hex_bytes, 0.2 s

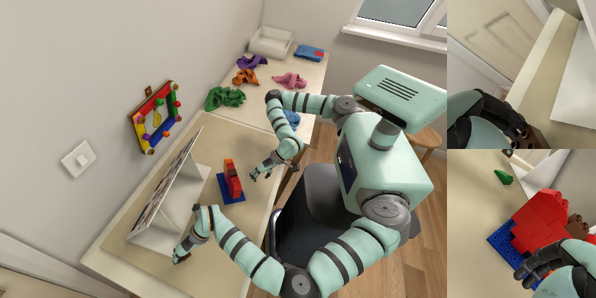R 212 798 520, 0 100 0, -97 0 -26, 42, tips 13 12 104, 18 66 105, 3 66 105. L -84 814 212, 0 100 0, 76 0 65, 27, tips 13 -21 104, 18 -60 105, 3 -61 105. Base. Camera 868, 5 76 65, 100 -6 0

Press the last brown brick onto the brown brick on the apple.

8008008008008008007BB8008008008008008008008008008AF9D67057FB8048A7DC27F87F17F97F68227F77FF8277F7800800800
